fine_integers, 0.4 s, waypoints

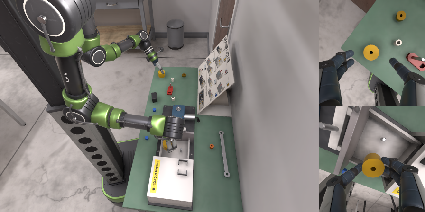R 283 -241 95, 0 0 -100, 25 -97 0, 38, tips 0 -27 145, 12 28 147, -12 30 147. L 348 340 77, 31 14 -94, 26 -96 -5, 82, tips 0 50 146, 12 -49 147, -12 -49 147. Base. Camera 224 -687 901, 6 64 -76, 98 -18 -8
28254,-24055,9467,31153,4027,63,3843,0,-2658,14477,1151,2837,14653,-1151,2953,14662,34790,33996,7714,-29778,-3868,-5030,8164,0,5011,14561,1152,-4863,14681,-1151,-4864,14681,0,0,0

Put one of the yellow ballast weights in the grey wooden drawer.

28254,-24055,9267,31090,3914,149,2377,0,-345,13667,1151,763,13981,-1151,853,14060,34798,34055,7688,-29787,-3872,-5027,8160,0,5038,14559,1152,-4880,14672,-1151,-4880,14672,18,-9,11
